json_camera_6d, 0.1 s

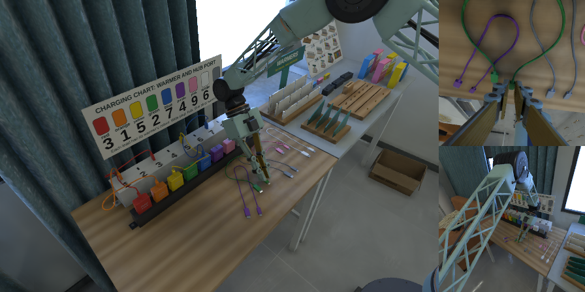R 163 103 937, 39 91 14, 78 -40 48, 11. Camera 744, -2 -75 -66
{"arm": {"position": [0.163, 0.103, 0.937], "rotation": [-0.495, 0.074, 0.866, 0.779, -0.405, 0.480], "gripper": 0.011}}

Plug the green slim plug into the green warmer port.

{"arm": {"position": [0.157, 0.077, 0.923], "rotation": [-0.604, 0.053, 0.795, 0.721, -0.388, 0.574], "gripper": 0.000}}
